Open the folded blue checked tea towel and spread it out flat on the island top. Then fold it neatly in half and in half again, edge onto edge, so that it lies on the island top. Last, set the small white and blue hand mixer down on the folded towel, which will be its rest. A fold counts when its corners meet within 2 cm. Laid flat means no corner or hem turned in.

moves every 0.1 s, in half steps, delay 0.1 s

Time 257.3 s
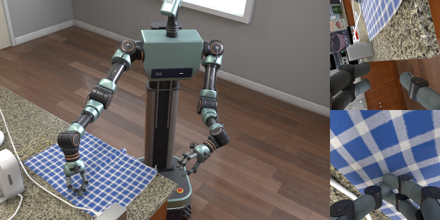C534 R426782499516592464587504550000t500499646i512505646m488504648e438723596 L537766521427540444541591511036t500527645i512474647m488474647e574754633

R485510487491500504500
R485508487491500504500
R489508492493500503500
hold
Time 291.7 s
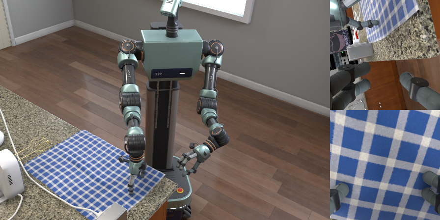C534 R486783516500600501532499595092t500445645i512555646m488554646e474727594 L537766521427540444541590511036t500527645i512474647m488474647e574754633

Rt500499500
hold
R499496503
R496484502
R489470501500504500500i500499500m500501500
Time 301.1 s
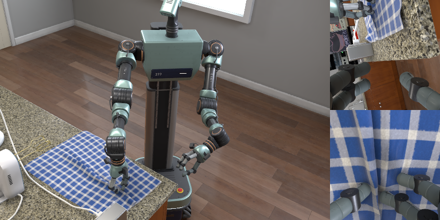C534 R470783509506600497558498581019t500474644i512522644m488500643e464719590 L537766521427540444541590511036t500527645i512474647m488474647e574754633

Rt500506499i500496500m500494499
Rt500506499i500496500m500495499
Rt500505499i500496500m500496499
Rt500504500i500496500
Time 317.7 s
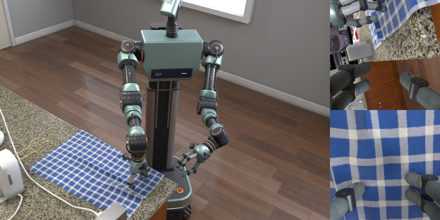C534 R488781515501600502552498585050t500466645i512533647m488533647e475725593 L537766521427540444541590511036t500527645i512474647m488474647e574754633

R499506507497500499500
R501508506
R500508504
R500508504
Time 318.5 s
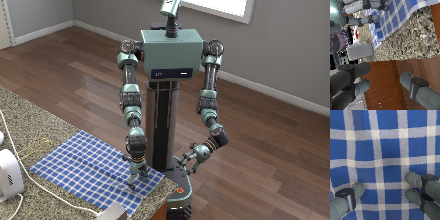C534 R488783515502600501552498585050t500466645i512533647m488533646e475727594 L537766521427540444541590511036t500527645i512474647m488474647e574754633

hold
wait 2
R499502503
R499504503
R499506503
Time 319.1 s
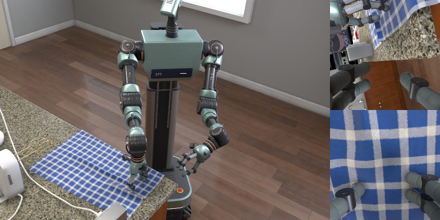C534 R488783516502600501552498585050t500466645i512533646m488533646e475727594 L537766521427540444541590511036t500527645i512474647m488474647e574754633

hold
hold
Rt500504500i500495500m500495500
hold
Rt500504500
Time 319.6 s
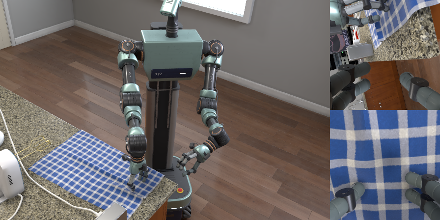C534 R488783515502600501552498585049t500466645i512533646m488533646e475726594 L537766521427540444541591511036t500527645i512474647m488474647e574754633

Rt500505500i500495500m500495500
hold
Rt500504500i500496500m500495500
Rt500504500i500496500m500496500
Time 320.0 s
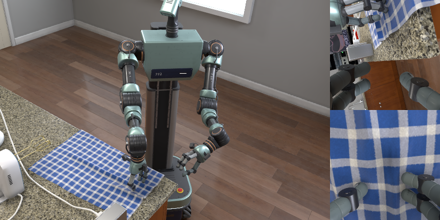C534 R488783515502600501552498585040t500470645i512528646m488527646e475727594 L537766521427540444541591511036t500527645i512474647m488474647e574754633

Rt500504500i500496500m500496500
Rt500505500i500496500m500496500
R501506506i500496500m500496500
Rt500505500i500496500m500496500
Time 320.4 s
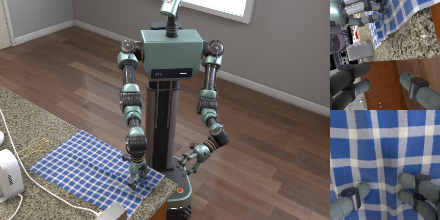C534 R488783515501600501552499585034t500472645i512524646m488523646e475727594 L537766521427540444541590511036t500527645i512474647m488474647e574754633

Rt500505500i500496500m500496500
Rt500505500i500496501m500496501
Rt500506500i500496501m500496501
Ri500496500m500496500
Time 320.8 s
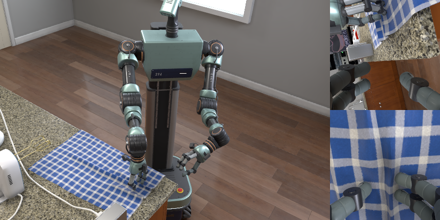C534 R488783515501600500552499585027t500475646i512520646m488519646e475727594 L537766521427540444541590511036t500527645i512474647m488474647e574754633

Rt500506500i500495500m500495500
Rt500506500i500495500m500495500
Rt500506499i500495500m500495500
Rt500507499i500495500m500495500
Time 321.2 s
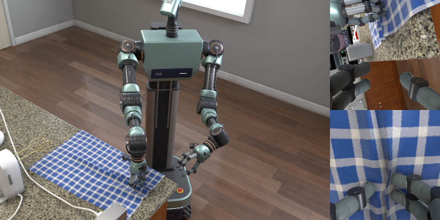C534 R488783515501600500552499585017t500479646i512515646m488513647e475727594 L537766521427540444541591511036t500527645i512474647m488474647e574754633

Rt500507499i500495500m500495500
Ri500495500m500495500
Rt500505500i500495500m500495500
Rt500505500i500495500m500495500
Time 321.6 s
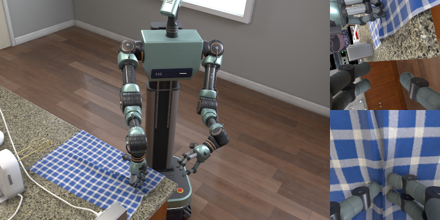C534 R488783515501600501552499585006t500485646i512510646m488508647e475727594 L537766521427540444541591511036t500527645i512474647m488474647e574754633

Rt500506500i500495500m500495500
R500506504t500501500i500497500m500494500
Rt500506497i500496498m500496498
Rt500511496i500492497m500492497
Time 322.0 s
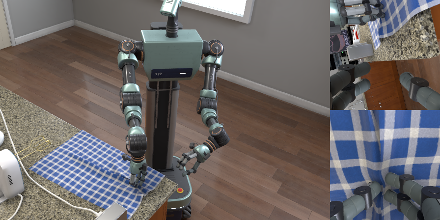C534 R488783515501600501552499585003t500486647i512508648m488504648e475727594 L537766521427540444541591511036t500527645i512474647m488474647e574754633

Rt500515494i500489495m500490495
Ri500490496
hold
Rm500491496
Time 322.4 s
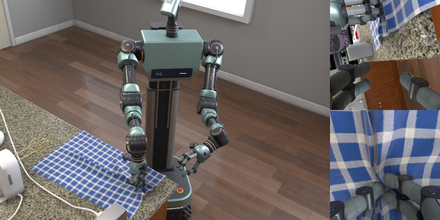C534 R488783515502600501552498585000t500489645i512506646m488503647e475727594 L537766521427540444541591511036t500527645i512474647m488474647e574754633

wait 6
R497500504 L495496504512498505500t500507500i500493500m500493500
R497496504 L492496506522496514500
R497492504 L491494504526496516500
R500488504 L491496504527496514500
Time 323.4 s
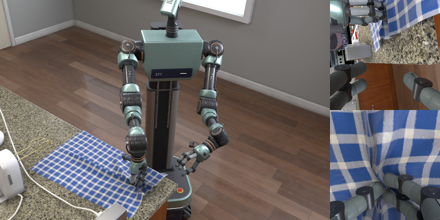C534 R488782515502600501552498585000t500490645i512506647m488503647e475727594 L536766522426541447535591521047t500533645i512468647m488469647e574753632

R500486504 L492496506527494514500
R502484504 L492496506527494514500
R503480505500498500500 L494494505527496514500
R503476507499494498500 L495494503527496514500
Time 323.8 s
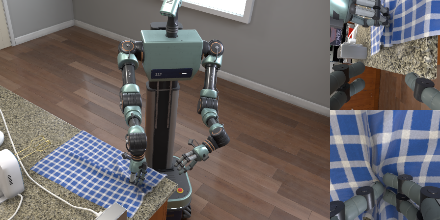C534 R488780515502600501552498585000t500490645i512505647m488503647e475727594 L534765523423543453525588541049t500534645i512467647m488467647e574751630

R504474509498492496500 L494496505527494514500
R505474511496492497500 L494494505528494511500
R504474509496492497500 L493494508528494511500
R504478509498492496500 L495494507526494512500
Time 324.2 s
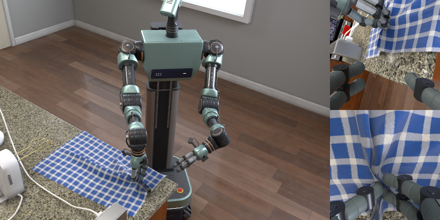C534 R489775517503600499547499588000t500490645i512505646m488503647e475729595 L533765523421545459515579559049t500534645i512467647m488467647e575748627

R501486506 L497496504514496506500
R500494504 L499498503505500502500
L500498504
hold
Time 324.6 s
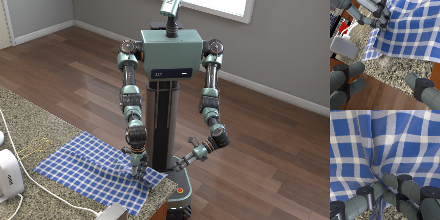C534 R489773517505600499545499589000t500490645i512505646m488503647e475730595 L532764524420546462510574567049t500534645i512467647m488467647e575747626

hold
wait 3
R509494509499496498500 L496496506514496506500
R519488515496492497500 L494492510529492510500
R523486520496488495500 L494490510535490512500
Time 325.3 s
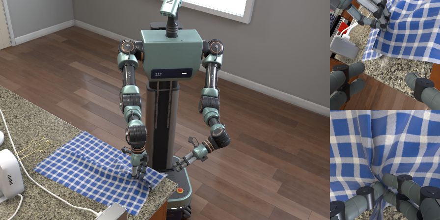C534 R490772517505600499544498590000t500490645i512505646m488503647e475730595 L532764524419546463508571570049t500534645i512467647m488467647e575747625

R522486523496488495500 L495492509537492511500
R524486522497488495500 L495492509537492513500
R523486520497488495500 L495490509537490511500
R523486520496488495500 L495490509536490509500
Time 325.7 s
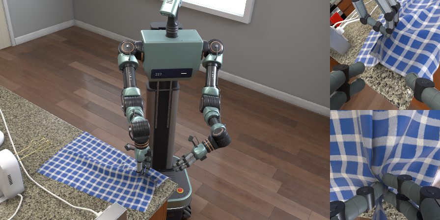C534 R495770521509600497536500593000t500490645i512505646m488503647e476735598 L530763526417548470497550586049t500534645i512467647m488467647e576743623

R521486521496488495500 L494490510536492509500
R521486521497488495500 L495490509536492509500
R522486518497488495500 L496490511537490508500
R522488518497488495500 L497488512537490507500
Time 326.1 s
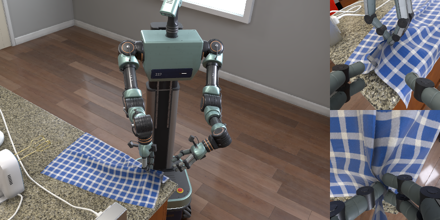C534 R500767525513599495527502596000t500490645i512505646m488503647e478739601 L529761527416549478488524596049t500534645i512467647m488467647e576740620

R519488517497490495500 L498488514534492506500
R511490513 L500490509521494503500
R503496507500498500500
hold
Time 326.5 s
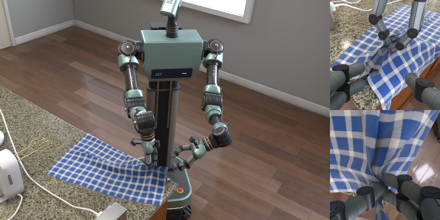C534 R503765528517598494521502598000t500490645i512505646m488503647e480740603 L529760529415550484481501598049t500534645i512467647m488467647e577737618

R501498502
hold
hold
L498498505
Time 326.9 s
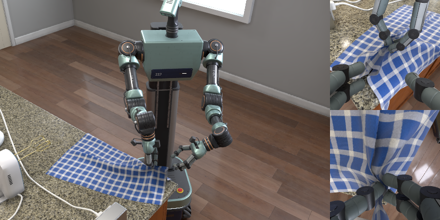C534 R504765528516599494521502598000t500490645i512505646m488503647e480740603 L529760529415550484481500598049t500534645i512467647m488467647e577737618

hold
R500498500
hold
R499496503498500501500
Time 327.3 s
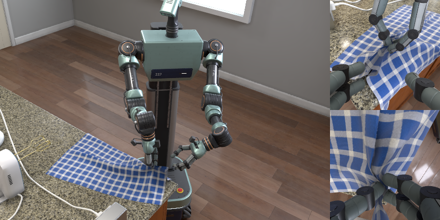C534 R504765528516599494521502598000t500490645i512505646m488503647e480740603 L529760529415550484481500598049t500534645i512467647m488467647e576738618

hold
hold
hold
hold
R501512511504500505500
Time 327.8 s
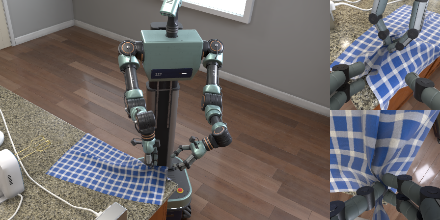C534 R503765528516599494521503598000t500490645i512505646m488503647e480740603 L529760529415550484481500598049t500534645i512467647m488467647e576737618

R502524521507500510500
R503532525508500512500
R504534522508502512500
R502536521510502511500
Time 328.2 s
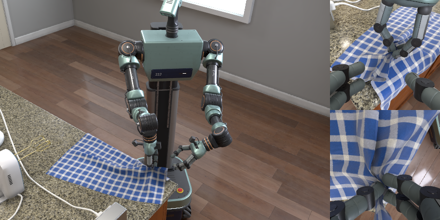C534 R504770531510599498521500598000t500490645i512505646m488503647e482742605 L529760529415550484481500598049t500534645i512467647m488467647e576737618

R499536516509500509500
R500534513506500508500 L499498503
R501528511503500507500
R501514506503500505500
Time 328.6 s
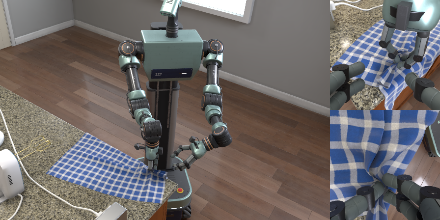C534 R504778534503600504522495598000t500490645i512505646m488503647e484743606 L529760529415550484481500598049t500534645i512467647m488467647e576737618

hold
R499498503
hold
hold
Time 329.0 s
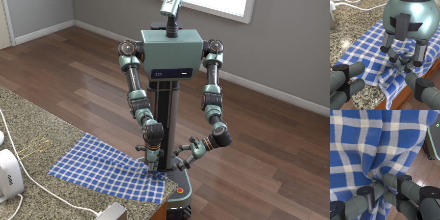C534 R504780535501600505522494597000t500491645i512504646m488503647e485743607 L529760529415550484481500598049t500534645i512467647m488467647e576737618

hold
hold
hold
hold
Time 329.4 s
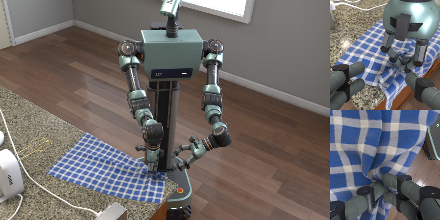C534 R504780535501600505522494597000t500491645i512504646m488503647e485743607 L529760529415550484481500598049t500534645i512467647m488467647e576737618

hold
hold
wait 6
R499500503
R499504503
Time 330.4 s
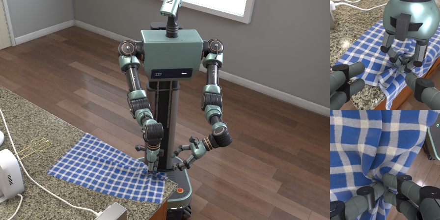C534 R504780535501600505522494597000t500491645i512504646m488503647e485743607 L529760529415550484481500598049t500534645i512467647m488467647e576737618

R499508503
R501510502
R501512502
R499510503
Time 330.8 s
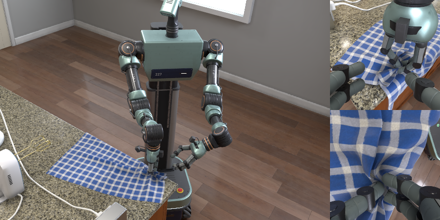C534 R504782535501600505522494597000t500491645i512504646m488503647e485744607 L529760529415550484481500598049t500534645i512467647m488467647e576737618

R499498503
hold
hold
hold
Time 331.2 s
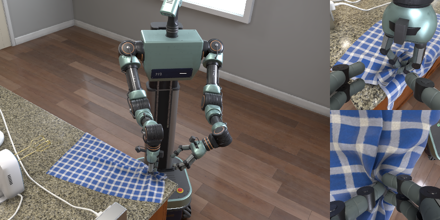C534 R504782535501600505522495597000t500491645i512504646m488503647e485743607 L529760529415550484481500598049t500534645i512467647m488467647e576737618

hold
hold
hold
hold
